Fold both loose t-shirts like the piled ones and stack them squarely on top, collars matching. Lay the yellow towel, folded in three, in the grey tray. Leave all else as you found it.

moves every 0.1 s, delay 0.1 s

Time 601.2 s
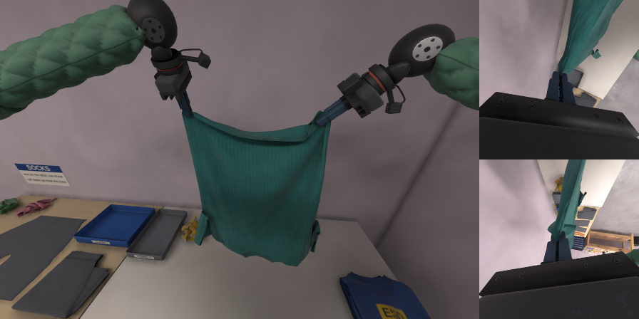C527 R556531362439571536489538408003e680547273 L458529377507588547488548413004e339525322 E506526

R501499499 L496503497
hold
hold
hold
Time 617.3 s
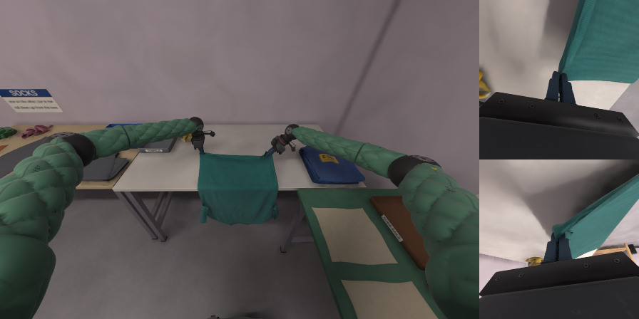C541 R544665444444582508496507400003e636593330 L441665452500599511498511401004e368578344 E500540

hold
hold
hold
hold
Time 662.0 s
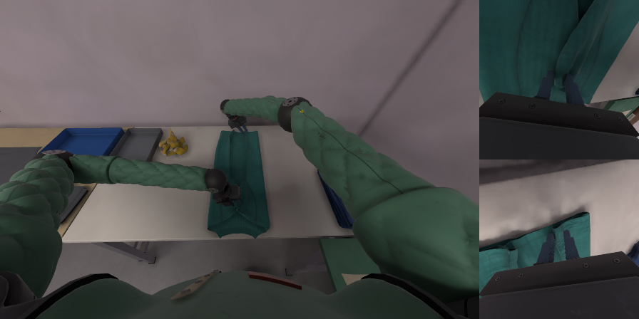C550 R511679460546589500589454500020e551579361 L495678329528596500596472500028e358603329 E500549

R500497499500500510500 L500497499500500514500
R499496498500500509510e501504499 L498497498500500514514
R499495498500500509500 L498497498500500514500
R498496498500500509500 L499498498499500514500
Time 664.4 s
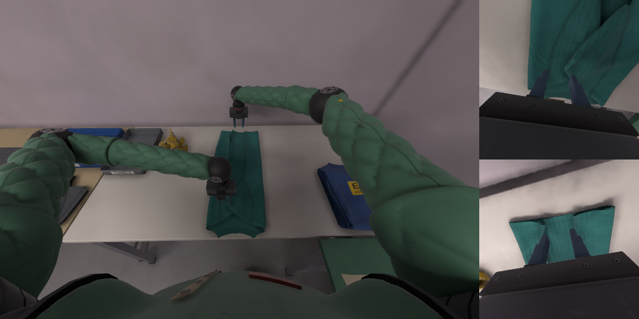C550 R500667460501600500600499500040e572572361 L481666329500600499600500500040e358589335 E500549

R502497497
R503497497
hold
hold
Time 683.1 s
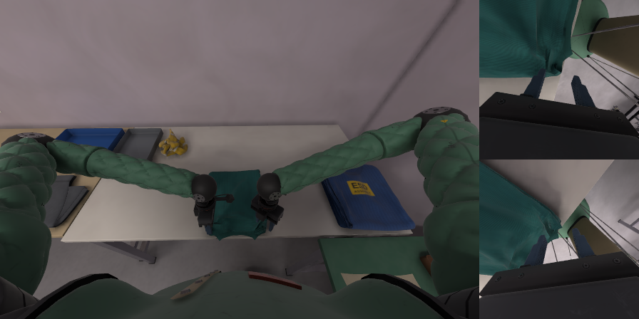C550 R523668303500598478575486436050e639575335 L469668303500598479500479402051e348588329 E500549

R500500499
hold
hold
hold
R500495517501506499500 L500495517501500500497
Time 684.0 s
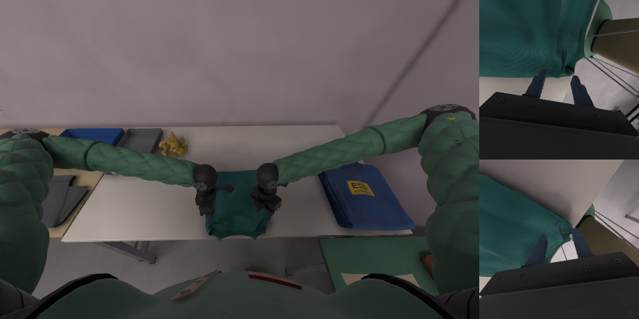C550 R522666317500598480564485425047e640570335 L469666317500598481500481402048e347582330 E500549

R498490543503514498500e499490502 L500490543502500500500
R498490543503514498500e497491503 L500490544503500500497
R498490544503514497500 L500489544
R498490544503513497497 L500490543502500500500
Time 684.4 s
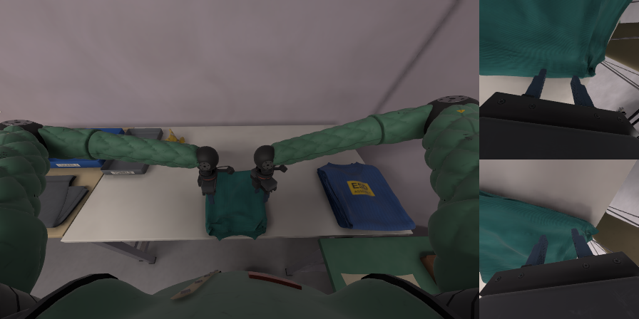C550 R522662335500599483548485413047e640566336 L469662335500599484500484401048e348577332 E500549

R498491544502514498500 L500492544502500500500e507490509
R499499543502514498500e490498507 L500498544502500500500
R499507541501515498500 L500506543
R499510541501516498500 L499510544
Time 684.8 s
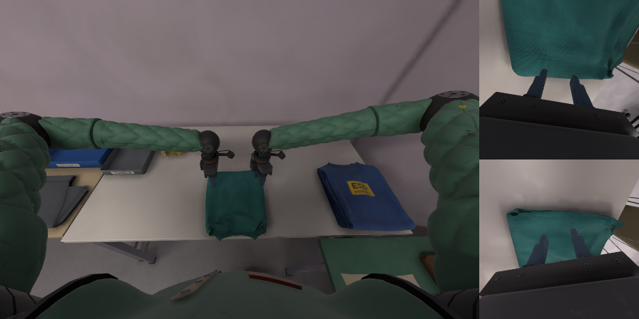C550 R521661356500599486526486404044e637564338 L469661356500599485500485401045e351574335 E500549

R500511541501516498500 L499511543
R500511540501515497500e486507509 L499511541
R500510537500515498500e483507510 L499510539
R499505523500510499500 L500506525
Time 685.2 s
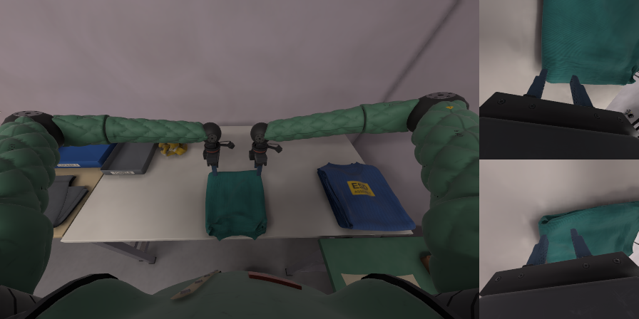C550 R521667373500599485503485401044e632567340 L469666374500599485500485401045e356576338 E500549

R500501508
hold
hold
hold
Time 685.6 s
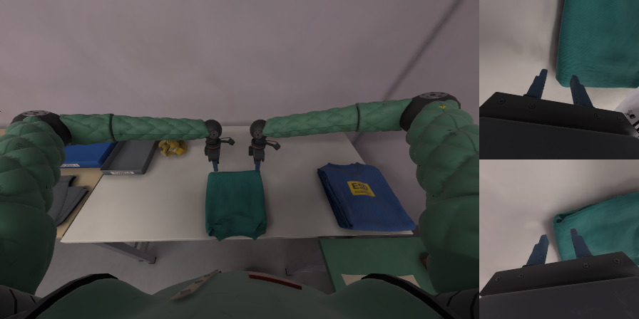C550 R521667375500599485500485401044e632567340 L469667376500599485500485401045e357577338 E500549

hold
R499509497501497500500 L501509497
R498519495501495500500 L501518493
R497524493501494500500 L501523490501500500500e505513501
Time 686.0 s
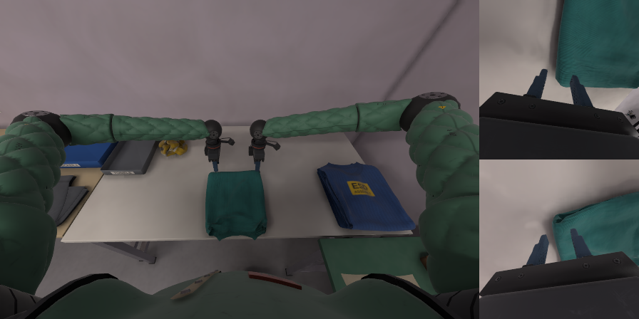C550 R521670375501599486502486401044e631570341 L470670376500599485500485401045e357579338 E500549

R497521494500495500500 L501520492e506511502
R499513495500497500500 L501513494e505508502
R500504497
hold
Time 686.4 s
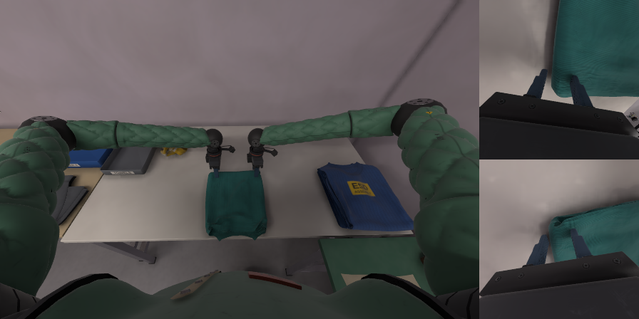C550 R520677373501599486508486401044e629573341 L470677373500599486500486401045e358581338 E500549

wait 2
R500499499
hold
L501498499
hold
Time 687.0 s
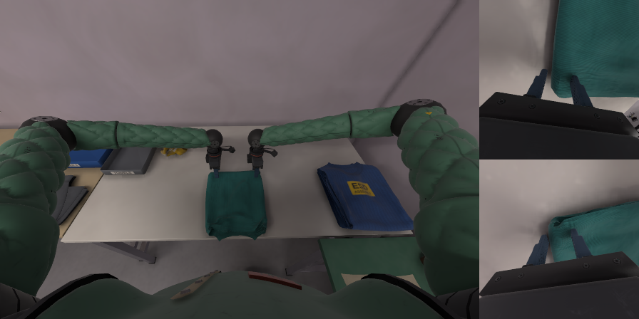C550 R520677373501599486508486401044e629573342 L470677373500599486500486401045e358581338 E500549

hold
hold
R500507498 L500508497
R500515497 L499516496
R501513497 L499513497
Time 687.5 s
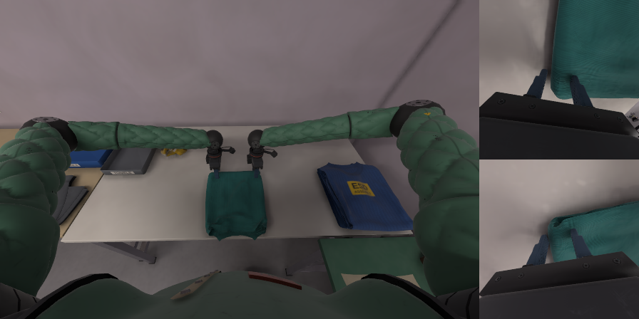C550 R520681372501599486508486401044e629575342 L470681372500599486500486401045e358583338 E500549

L500504499
R500499499
hold
hold
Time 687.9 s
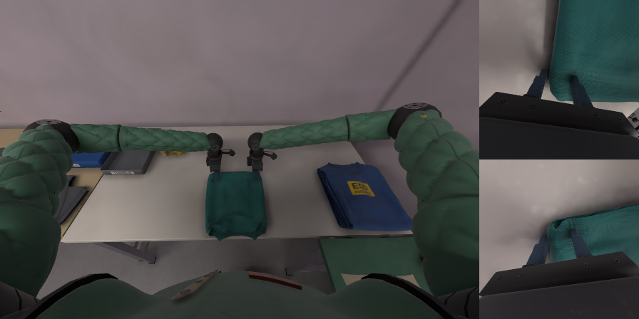C550 R520682372501599486508486401044e628576342 L470682372500599486500486401045e358584338 E500549

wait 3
R501500499 L500500499
R501501498 L500501498
R500502498 L500502498
L501502498
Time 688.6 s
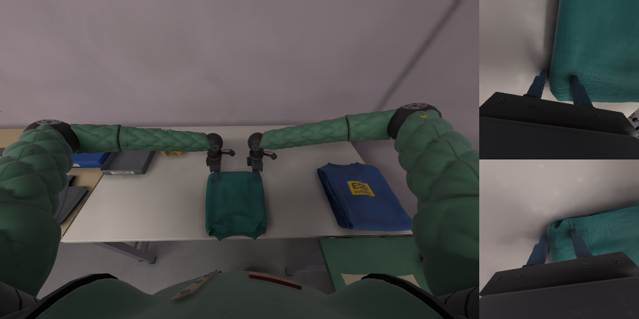C550 R520682372501599486508486401044e628576341 L470682372500599486500486401045e358584338 E500549

R500500499 L501502499
R501500499
R501501499 L500500499
L500501499
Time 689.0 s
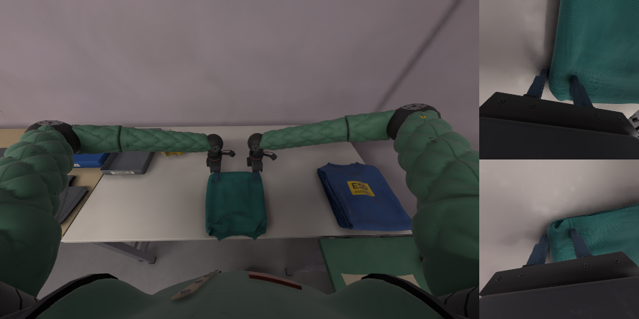C550 R520683372501599486508486401044e628576342 L470683372500599486500486401045e359585338 E500549

R500501499
hold
hold
R500500498500500500495 L500500499500500500494
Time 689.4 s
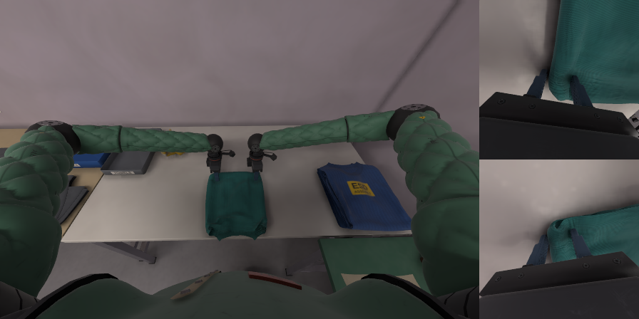C550 R520683372501599486508486401044e628577342 L470683372500599486500486401045e359585338 E500549

L500500498
R500500497500500500490 L500500497500500500487
R500501496 L500501497
R501501497501500500490 L500501497501500500490
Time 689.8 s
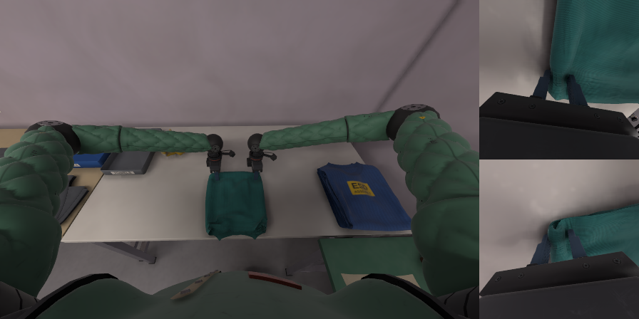C550 R520683372501599486508486401034e628577342 L470683372500599485500485401033e359585338 E500549

R501501497501500500490 L500501496501500500490
R501501497501500500494 L500501497501500500496
R500501496 L500501497
R500501496500500500490 L500501497500500500490
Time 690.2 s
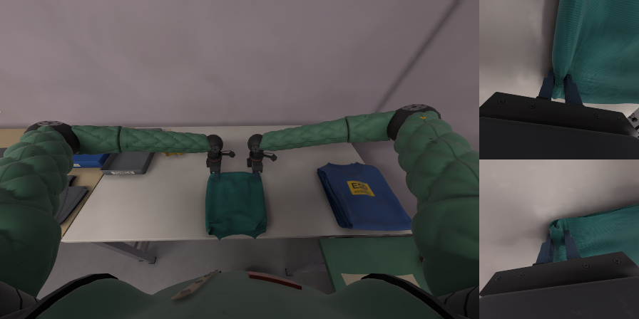C550 R520683371501599487508487401020e629577342 L470683371500599486500486401021e358585338 E500549

R501501496500500500490 L500501496500500500490
R501502497500500500495 L500502496500500500493
R501501496 L500502496500500500493
R500501495500500500495 L500501497
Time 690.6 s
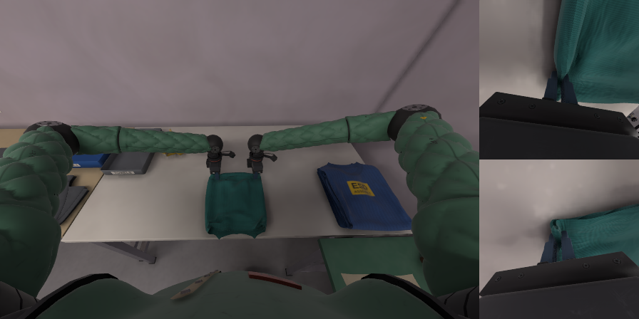C550 R520683370501599486508486401010e629577342 L470683370500599486500486401008e358585338 E500549

R500501495500500500495 L500501496
hold
R501501496 L500501496
hold
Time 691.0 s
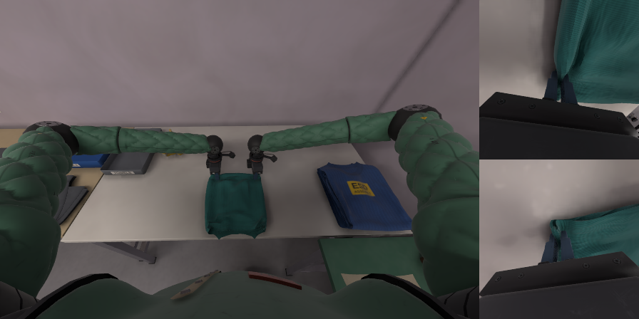C550 R520682369501599487508486401008e629577341 L470682369500599486500486401008e358585337 E500549

hold
hold
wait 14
R500490497502499501500 L500490496503500500500
R500479495504498502500 L500479494505500500500
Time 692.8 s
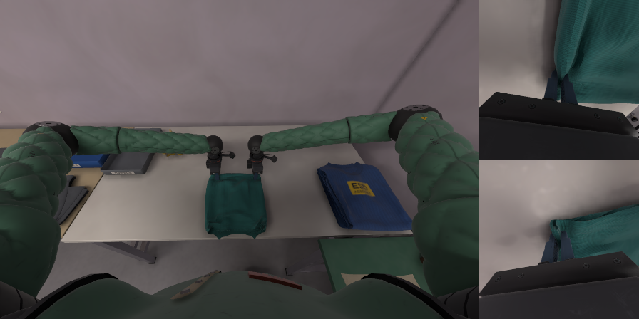C550 R520680368501599488509488401008e630576340 L470680368500599488500488401008e357584337 E500549

R501468492505497502500 L500469491506500500500
R501464489504496501500e507482498 L500464488505500500500
R500463488504495500500e505478500 L501463488504500500500
R500463489504495500500 L500463489504500500500
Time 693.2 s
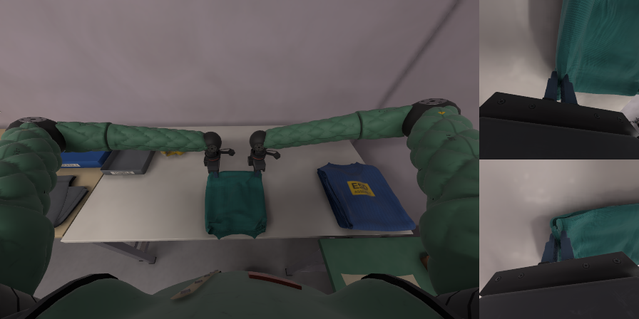C550 R520668365500600494514494401008e634568339 L470668365500600495500495400008e353578335 E500549

R500463489505495500500 L500464489504500500500e495484499
R501463490504496500500 L500463489504500501500e496482500
R501464490502497500500 L501463491503500501500e497482501
R501462492501497500500 L501462492
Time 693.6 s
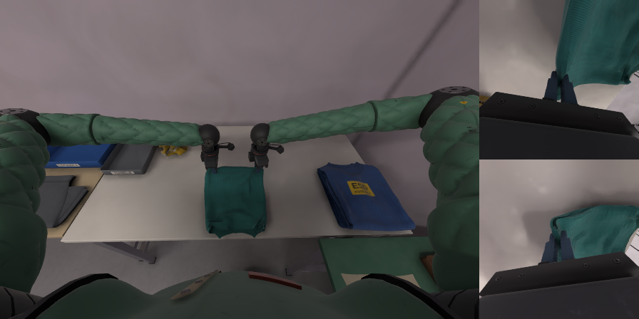C550 R520653361500600500520500402008e638560337 L470653361500600500500500400008e350570334 E500549

R500464493 L501464493
R500463494500498500500 L500463493
R500463493500498500500e502482498 L500463493
R500463493500498500500e502479498 L501463493e498484500
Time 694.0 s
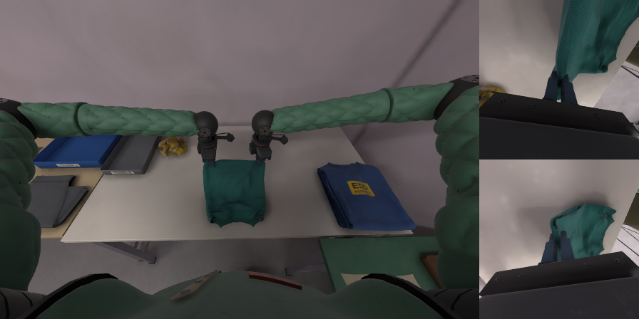C550 R520637359500600500523500403008e640552335 L470637358500600501500501400008e348563333 E500549

R501463493 L500464493e498482500
R501463494500498500500 L500463493e499482500
R500465497 L500465496500499500500e499485500
R500466501e499493499 L501466499500498500500e501486501
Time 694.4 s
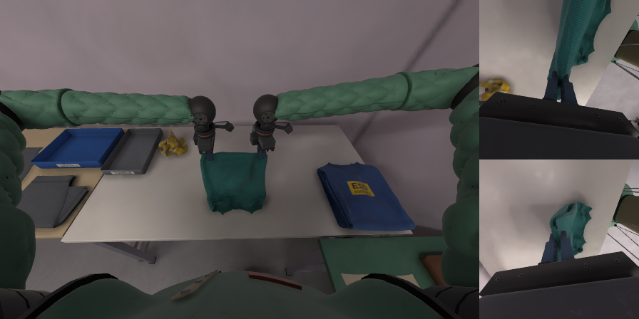C550 R520621357500600500525500403008e642544334 L470621356500600501501501400008e347555333 E500549

R500466503500499500500e499486499 L501466501e501486500
R501466504 L500466500500498500500e503485501
R500465504500499500500 L500465500500498500500
R500467502 L500466500500498500500
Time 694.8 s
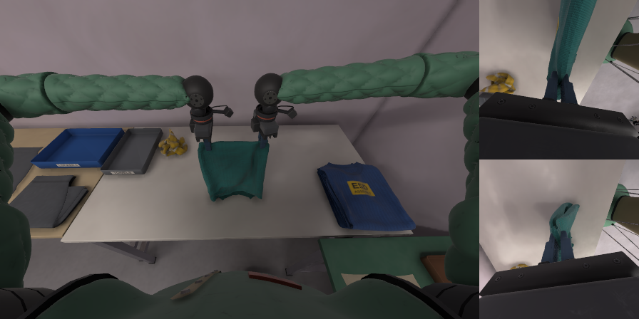C550 R520607359500600500526500403008e642536332 L470607357500600501503501400008e346548332 E500549

R500466503500499500500 L500466500
R500466505500498500500e497487500 L501467501500498500500
R502470513500497500500e497487500 L504470505500495500500
R503472522500496500500 L506472511500493500500
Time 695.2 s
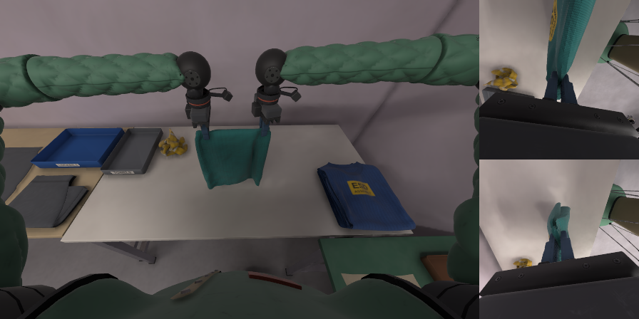C550 R520596362500600500528500404008e642530331 L470596358501600501507501400008e347542332 E500549

R505476527500496500500 L507476512500492500500
R505475528500495500500 L508475513500491501500
R505475527500495500500 L508474513500491501500
R504475526500495500500 L508474512500491500500
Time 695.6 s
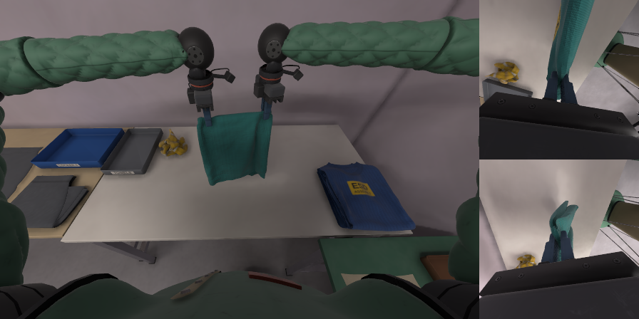C550 R522586374500600499534500406008e641527331 L473586364500600500519500402008e351537335 E500549

R504475526501495500500 L507474511500491500500e511488507
R504475528501495500500 L507475512500491500500e513488508
R505481530501494500500 L509482516500491500500e514493510
R505487534500493500500 L511488520501491500500e516496512
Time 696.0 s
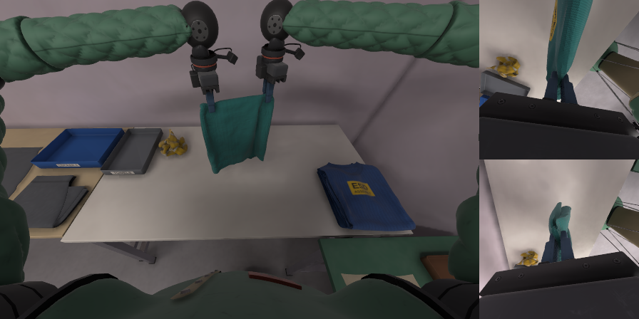C550 R524577386500600500541500409008e639525332 L476577370500600500532500405008e355531337 E500549

R505492537500492500500 L512492522501491500500e518498513
R505492537501492500500 L512492522500490500500e517497512
R505492536501492500500 L512491521500490500500
R504490535501492500500e483501512 L512490520500490500500
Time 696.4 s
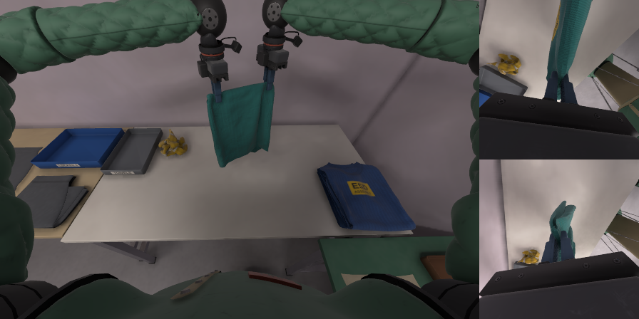C550 R527574403499600500552500414008e635525335 L482574380500600500546500411008e362529341 E500549

R504490535500492499500e480499513 L512490520501490500500
R504490533501493499500 L511491519501491500500
R503494520501495500500 L507494512
R501497507 L502497504500498499500
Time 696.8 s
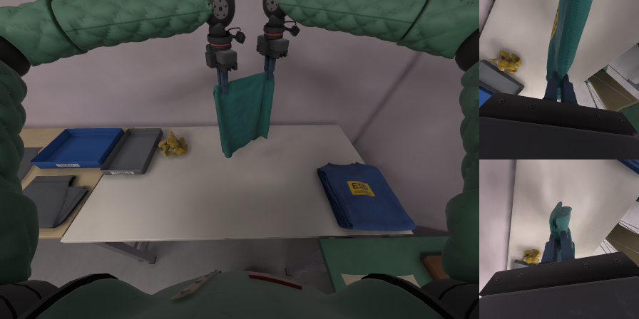C550 R528571414500600500559500419008e630524338 L486571387500600500554500416008e368527344 E500549

R500498499
L499497497
hold
hold
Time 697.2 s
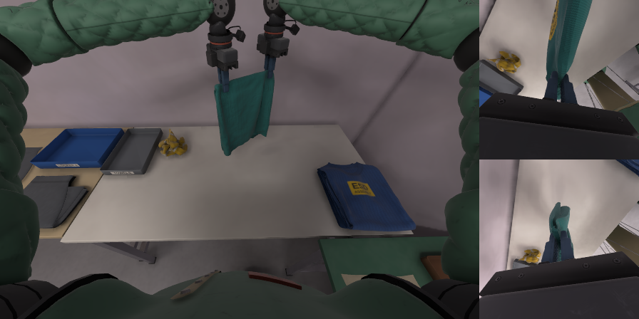C550 R528571415500600500559500419008e630524338 L486571387501600500554500416008e367527344 E500549

hold
R499498499
hold
hold
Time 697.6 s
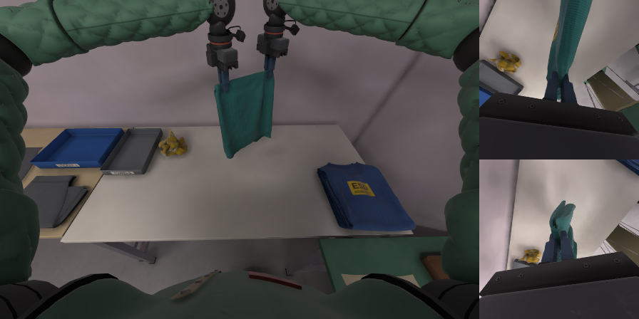C550 R528571415500600500559500419008e630524338 L486571387500600500554500416008e367527344 E500549

hold
hold
hold
hold
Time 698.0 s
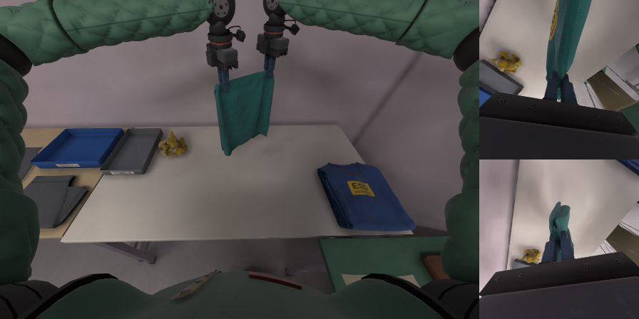C550 R528571415500600500559500419008e630524338 L486571387501600500554500416008e367527344 E500549

hold
B500500495
B500500485
B500500472
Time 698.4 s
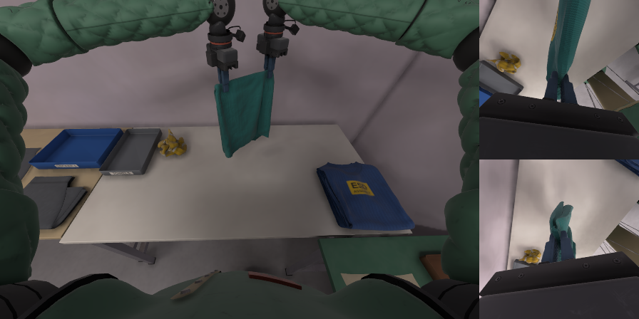C550 R528571414500600500559500419008e630524338 L486571387501600500554500416008e368527344 E500549

L502498498 B500500458
B500500445
B500500436
B500500429
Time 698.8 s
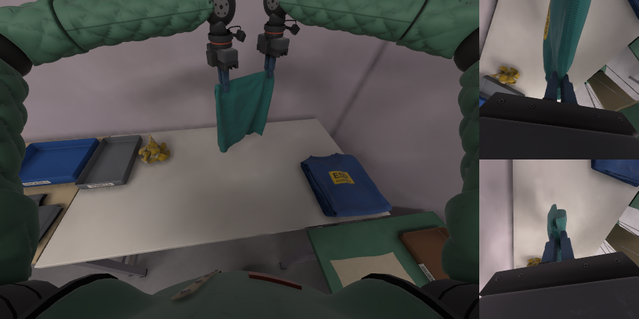C550 R529571414500600500559500419008e627524341 L486571387501600500554500416008e365527340 E500549

B500500425
R499498498 B500500421
B500500424
B500500427
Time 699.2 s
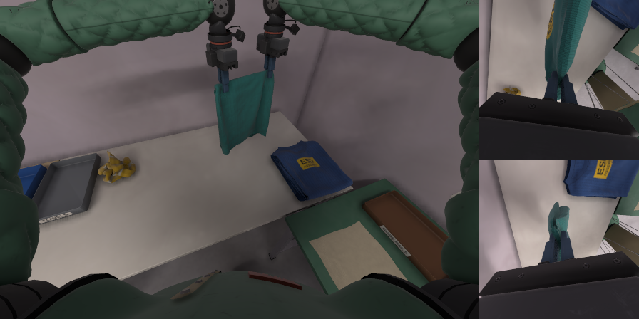C550 R528571414500600500559500419008e630524338 L486571387500600500555500416008e367527343 E500549

B500500433
B500500442
B500500453
B500499467
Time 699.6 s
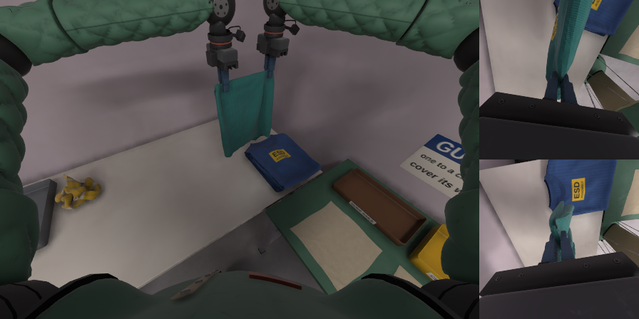C550 R528571414499600500559501419008e629524338 L486571387500600500555500416008e366527344 E500549

B500499480
hold
R498498499500501499500
hold
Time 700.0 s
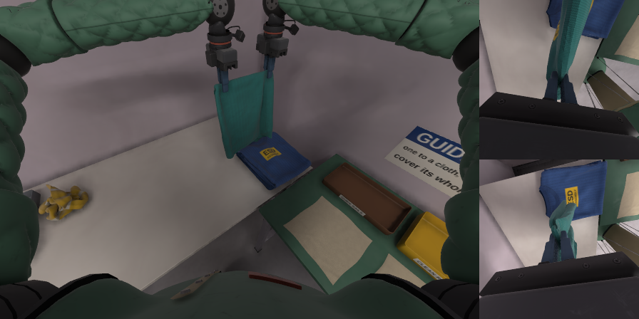C550 R528571415500600500559500419008e629524338 L486571387500600500555500416008e367527344 E500549

hold
hold
B500500500
hold
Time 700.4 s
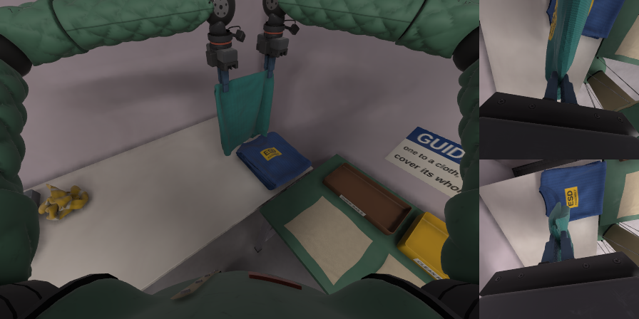C550 R528571415500600500559500419008e629524338 L486571387500600500555500416008e367527344 E500549

hold
hold
hold
hold
